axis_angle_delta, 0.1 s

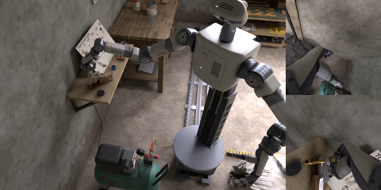R 515 -714 157, -2 0 -100, 80 -60 -1, 9, tips 18 30 106, 18 64 108, 6 44 74, -10 40 66, -21 39 59. L 492 411 352, 61 -64 -47, -45 -76 46, 96, tips 15 12 123, 21 -106 124, 4 -106 125, -13 -107 122, -28 -104 102. Base. Camera 984 483 1215, -42 -53 -74, -76 65 -3

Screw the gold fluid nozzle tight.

right position: 0.2 -0.1 0.0; rotation: 0.02 -0.02 1.00 27.5; gripper: 0.4; thumb: 0.0 0.4 0.0; index: 0.1 -0.5 0.0; middle: 0.0 0.0 0.0; ring: 0.0 0.0 0.1; little: 0.0 0.0 0.0
left position: 0.0 0.0 0.0; rotation: 0.55 0.63 0.55 0.1
base: 0.0 0.0 0.0
